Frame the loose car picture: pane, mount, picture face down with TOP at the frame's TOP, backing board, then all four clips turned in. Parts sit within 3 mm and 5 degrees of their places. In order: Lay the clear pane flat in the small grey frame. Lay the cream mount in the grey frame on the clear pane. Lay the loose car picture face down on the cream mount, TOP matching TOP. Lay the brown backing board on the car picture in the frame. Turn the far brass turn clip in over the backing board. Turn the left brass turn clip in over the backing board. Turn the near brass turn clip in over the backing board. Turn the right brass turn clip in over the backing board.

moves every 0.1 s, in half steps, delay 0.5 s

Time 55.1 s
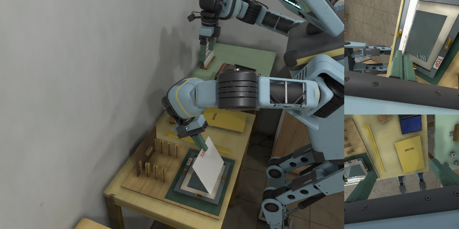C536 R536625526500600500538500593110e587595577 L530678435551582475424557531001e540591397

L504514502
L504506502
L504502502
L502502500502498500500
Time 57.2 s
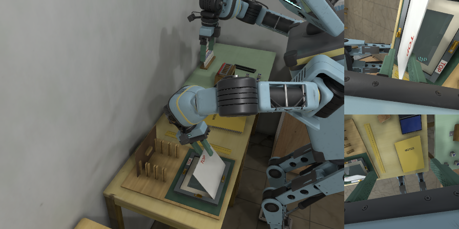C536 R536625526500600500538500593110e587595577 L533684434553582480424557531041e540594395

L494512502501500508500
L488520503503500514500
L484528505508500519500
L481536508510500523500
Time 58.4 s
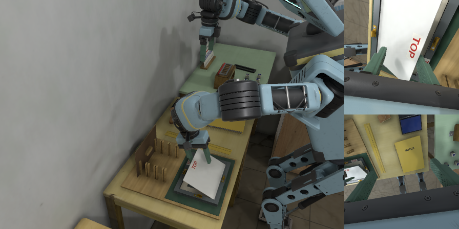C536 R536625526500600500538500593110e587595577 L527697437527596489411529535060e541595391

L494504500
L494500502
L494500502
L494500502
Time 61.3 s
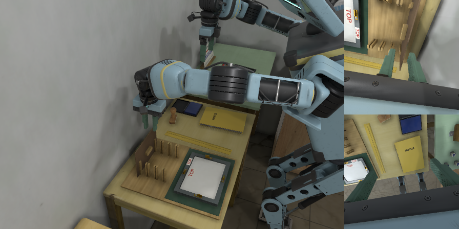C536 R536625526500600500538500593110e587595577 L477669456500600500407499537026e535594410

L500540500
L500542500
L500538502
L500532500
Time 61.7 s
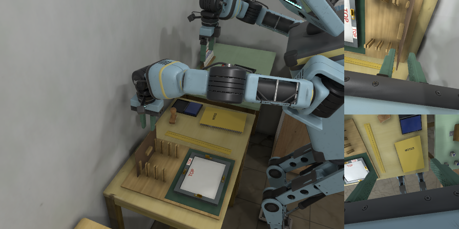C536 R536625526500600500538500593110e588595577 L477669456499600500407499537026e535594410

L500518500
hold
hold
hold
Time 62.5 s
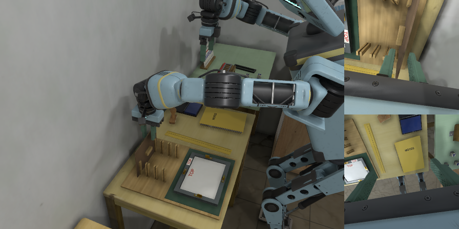C536 R536625526500600500538500593110e588595577 L477681456499600500407499537026e534599411

L500486500
L500464500
L500434500
L502408500
L518408495500500498500
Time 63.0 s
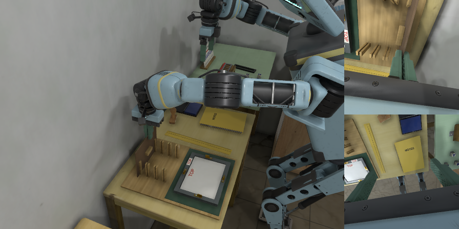C536 R536625526500600500538500593110e587595577 L477681456499600500407499537002e534599411

L543424483497500492500
L572456468493500487500
L591488461493500485500e525484440
L603512458492500481500e525498436
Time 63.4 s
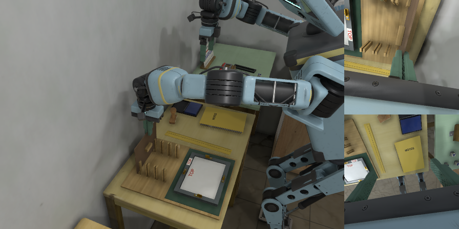C536 R536625526500600500538500593110e588595577 L477671456499600500407499537002e535593410

L607518456490500479500e524502442
L603520458488500475500
L599526460486502471500
L590530465483502467500
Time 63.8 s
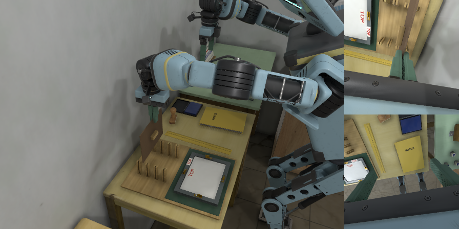C536 R536625526500600500538500593110e587595577 L488657452504600498407505537002e541586400

L576528472483502465500
L564534477483502465500
L557544480484502469500
L543552485486500477500
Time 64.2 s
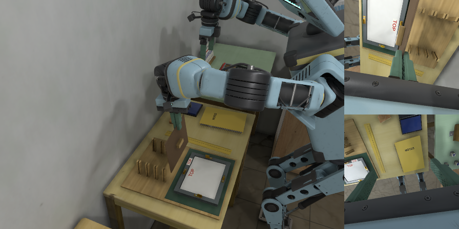C536 R536625526500600500538500593110e587595577 L511661443521597490410523537002e545586390

L521552492493500487500
L506540498e489526509
L502520500
hold
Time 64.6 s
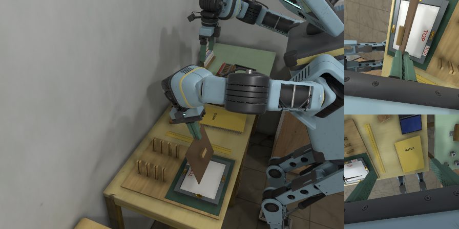C536 R536625526500600500538500593110e587595577 L527668437544587478419549534002e542590392

hold
hold
L500512502
L500522504500498500500
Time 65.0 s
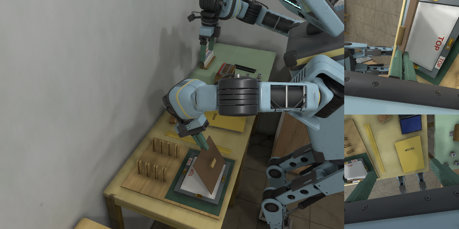C536 R536625526500600500538500593110e587595577 L531678435551582474424557531002e540595394

L502522504
L504512502
L504504502
L504502502
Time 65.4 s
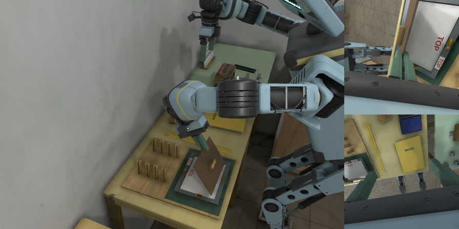C536 R536625526500600500538500593110e587595577 L531678435551582474424557531002e540595394

L504502500500498500500
L502502496502498498500
L500502494506496498500
L502502494
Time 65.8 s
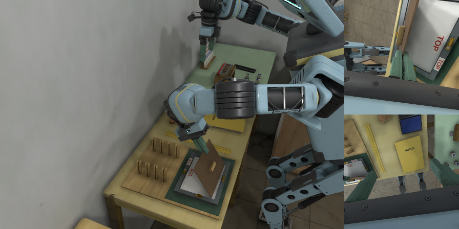C536 R536625526500600500538500593110e587595577 L532682436551582475424557531002e539596395

L502502494502498500500
L502500496
L502500498
hold
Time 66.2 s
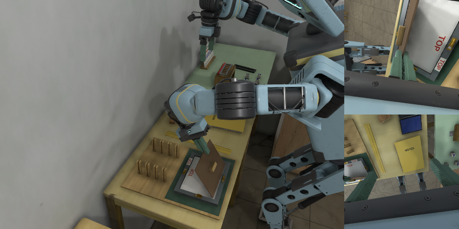C536 R536625526500600500538500593110e587595577 L532683436552582476424557531002e540597394

hold
L500500500500500500534
hold
hold
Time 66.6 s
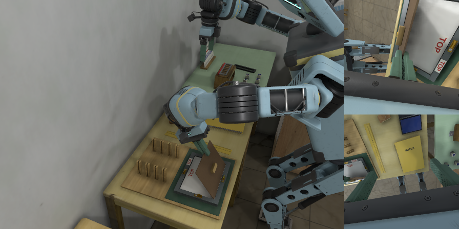C536 R536625526500600500538500593110e587595577 L533683435552582479423557530002e540597392

hold
hold
hold
L498504502502500500500
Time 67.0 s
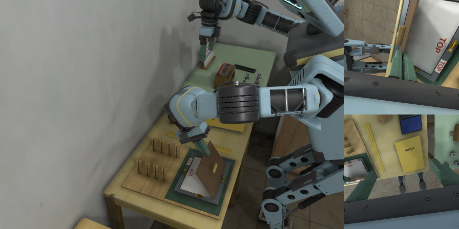C536 R536625526500600500538500593110e587595577 L533683435552583479423556530017e540597392

L492510505504500504500
L484518505505500508500
L479528508505498514500
L475534510505500516500
L475538510507500517500
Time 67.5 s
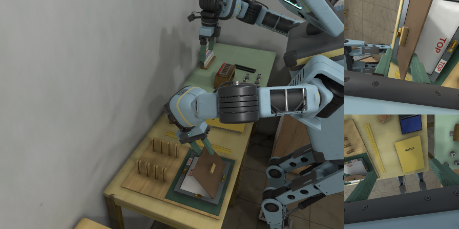C536 R536625526500600500538500593110e587595577 L533683435552583479423556530036e540597392

L477540510507500517500
L481542508507500517500
L485540507507500517500
L488536505507500515500
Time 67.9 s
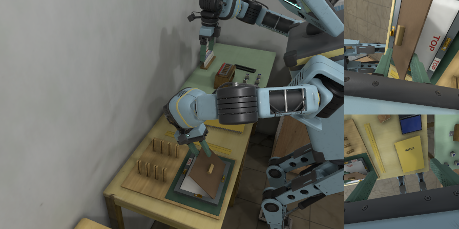C536 R536625526500600500538500593110e587595577 L529688436546587482419550532036e540599393

L492530503505500512500
L496522500
L496512502
L494504502
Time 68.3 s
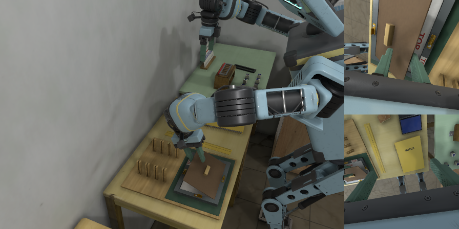C536 R536625526500600500538500593110e587595577 L524696438535593487414537534036e539601393

L494500502
L494500502
L494500502
hold
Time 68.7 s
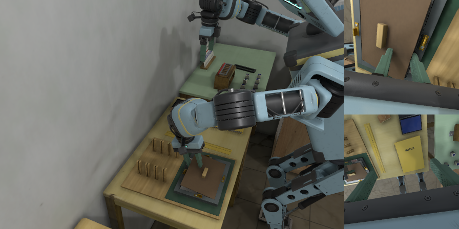C536 R536625526500600500538500593110e587595577 L523702439529595490412530535036e539603393

hold
hold
L496492496502512504464
L489484491506528506500
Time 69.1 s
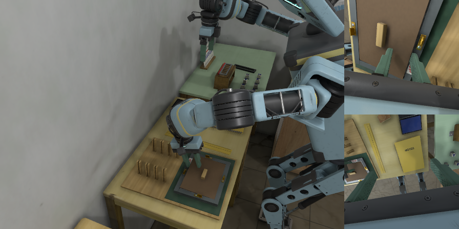C536 R536625526500600500538500593110e587595577 L521702439529595490412530535036e538603394

L481478485511542507500e512492475
L477480482513552509500e516496469
L477490482513558509500e516500469
L475500482513560511500e514502473
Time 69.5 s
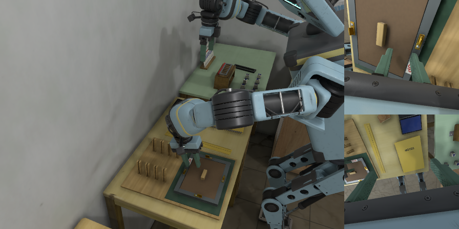C536 R536625526500600500538500593110e587595577 L521702439527596489412529539028e538603394

L475504482515560511500
L475504482515560511500
L477506482513560509500
L477506484513556509500
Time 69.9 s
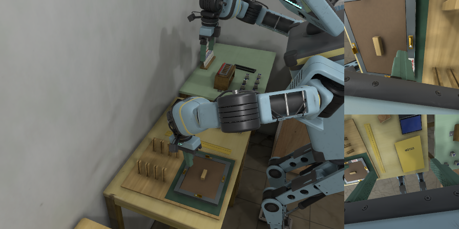C536 R536625526500600500538500593110e587595577 L516698436517598490431519570000e541602388

L481504487511546509500
L487502491509534507500
L496502496504518504500
hold
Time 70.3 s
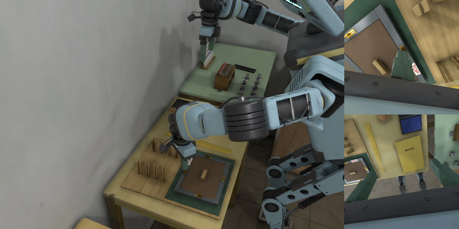C536 R536625526500600500538500593110e588595577 L511699432505600495468506595000e545603382

L500500500
hold
L500502500
L500512500500500498500
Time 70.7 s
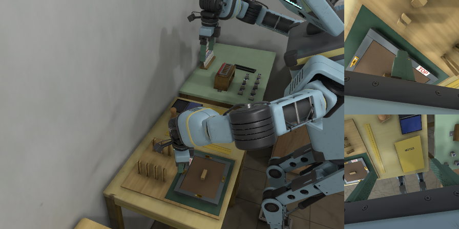C536 R536625526500600500538500593110e588595577 L508700430499600501494499600000e547604378

L504522500
L510516499
L516506497
L520502496
L522500500
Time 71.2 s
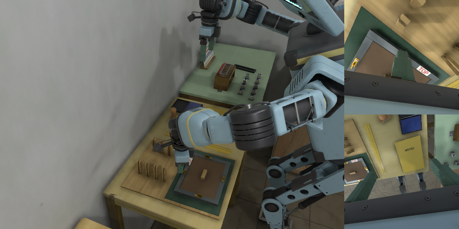C536 R536625526500600500538500593110e588595577 L508701430500600501494499600000e547604378

L518500505
L517500509
L515500511
L509500509
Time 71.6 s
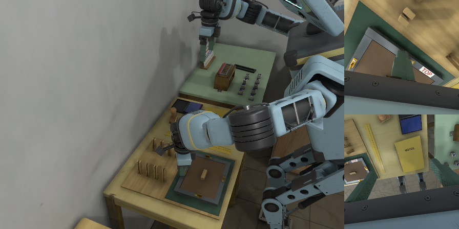C536 R536625526500600500538500593110e588595577 L511703429500600501494499600000e548605377

L504500506
L502498502
L501486492
L502476480e522500472
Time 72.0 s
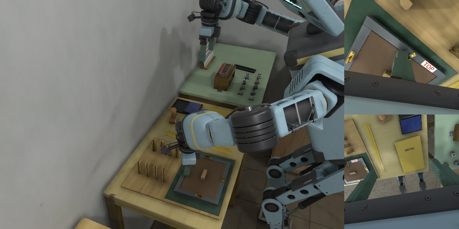C536 R536625526500600500538500593110e588595577 L515703431500600501494499600000e548604377

L511480457e537508455
L523492434e554516440
L532498421e569526431
L534502419
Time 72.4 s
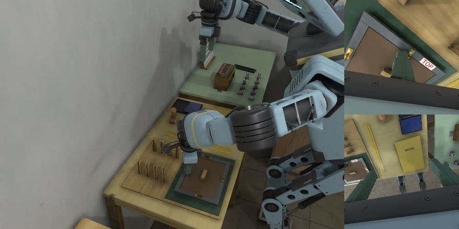C536 R536625526500600500538500593110e588595577 L515702431500600501494499600000e548604376

L532502421
L532504425
L526502442
L519502458
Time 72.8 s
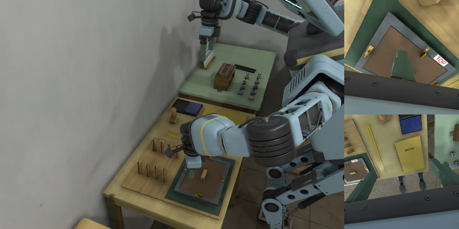C536 R536625526500600500538500593110e588595577 L520699419500600501494499600000e560607364

L508500477
hold
hold
hold
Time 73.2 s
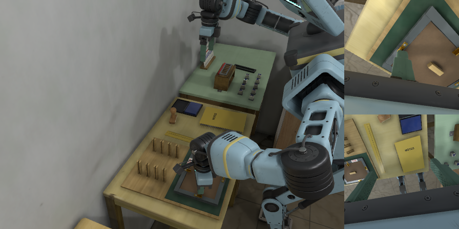C536 R536625526500600500538500593110e588595578 L526700404500600502494498600000e577616352

L498512504
L499522508
L501518512
L505510518
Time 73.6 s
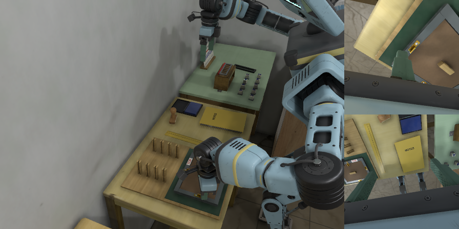C536 R536625526500600500538500593110e588595577 L527700401500600501494499600000e580618351

L504502522
L500500522
L496500520
L491500519
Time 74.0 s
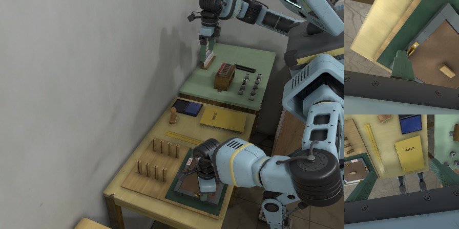C536 R536625526500600500538500593110e588595577 L527703402500600501494499600000e577617352

L489500515
L491500511
L494500504
L498496502
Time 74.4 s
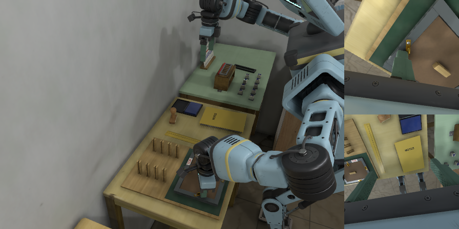C536 R536625526500600500538500593110e588595577 L527703407500600501494499600000e573614354

L506484502
L518474505
L538482521
L557492540
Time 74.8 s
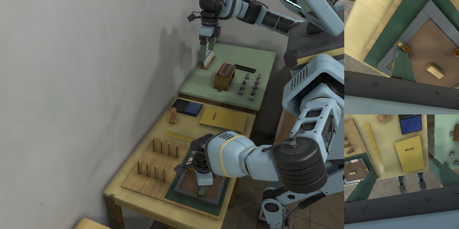C536 R536625526500600500538500593110e588595577 L526703409500600501494499600000e569612356

L566500551498500500500
L568502555
L568502555
L564502551e469488520
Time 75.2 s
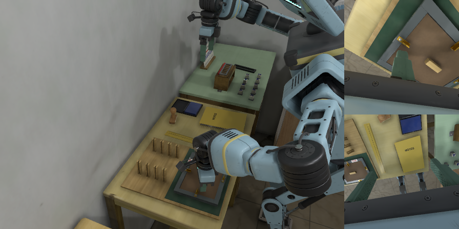C536 R536625526500600500538500593110e588595577 L530700411500600501494499600000e572614354

L549500540e473494520
L536500529
L519500517
hold
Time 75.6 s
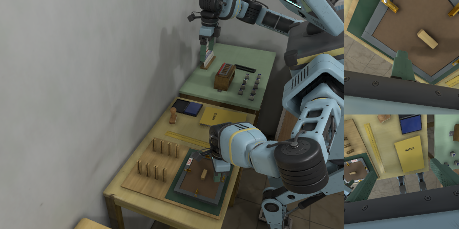C536 R536625526500600500538500593110e588595577 L545700423500600500494500600000e568611357

hold
hold
hold
L500512500
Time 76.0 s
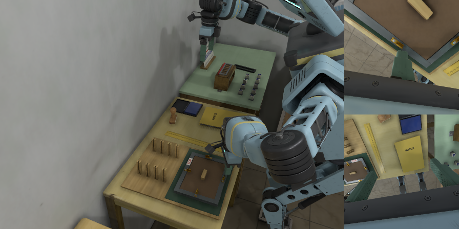C536 R536625526500600500538500593110e587595577 L553700429500600500494500600000e563610361

L500524500
L494520502
L484508505
L478502504502500502500
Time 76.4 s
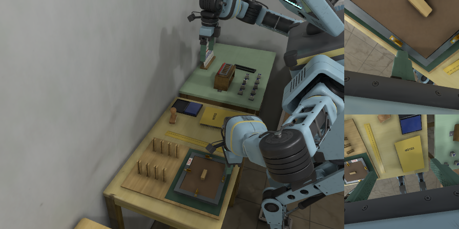C536 R536625526500600500538500593110e588595577 L553700429500600501494499600000e563610361

L478500500
L480500496500500500500
L481500491
L487500489
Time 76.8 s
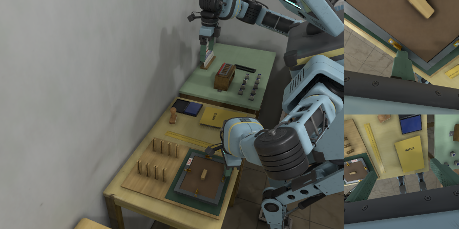C536 R536625526500600500538500593110e587595577 L552703430500600501494499600000e560610363

L491500489
hold
L500498500
L501486508
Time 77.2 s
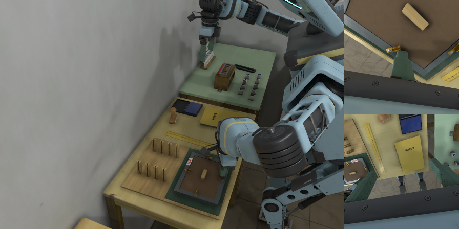C536 R536625526500600500538500593110e588595577 L547703429500600501494499600000e560609363

L497474518
L487478541
L475492564
L470500579
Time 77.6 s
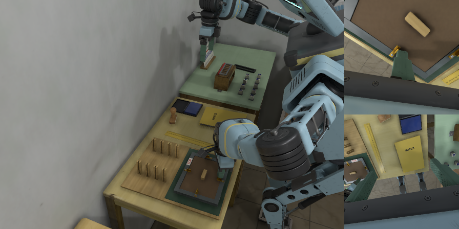C536 R536625526500600500538500593110e587595577 L546703428500600501494499600000e561610362

L466500583
L468500581
L472500574e457496571
L477500560
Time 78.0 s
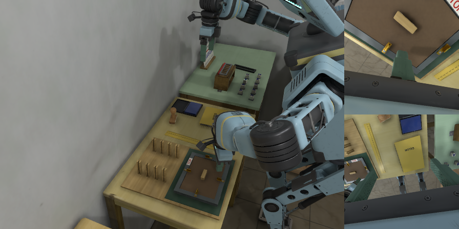C536 R536625526500600500538500593110e587595577 L543699436500600501494499600000e553605370

L483500541
L492500523
L496500506
hold
